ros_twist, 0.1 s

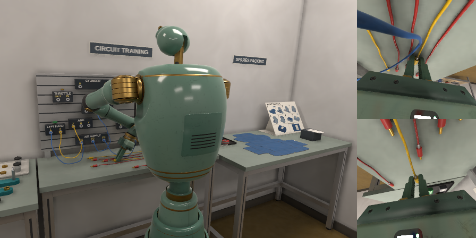R 382 -263 63, 1 -51 -86, 100 1 1, 12. L 388 173 16, 0 51 -86, -100 0 0, 12. Base. Camera -888 559 523, 84 -51 -20, -51 -86 5

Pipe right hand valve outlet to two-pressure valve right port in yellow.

right_twist: {linear: {x: -0.001, y: 0.010, z: 0.038}, angular: {x: 0.00, y: 0.00, z: 0.00}}
right_gripper: {position: 0.000}
left_twist: {linear: {x: 0.000, y: -0.001, z: 0.085}, angular: {x: 0.00, y: 0.00, z: 0.00}}
left_gripper: {position: 0.000}
cmd_vel: {linear: {x: 0.000, y: 0.000}, angular: {z: 0.00}}
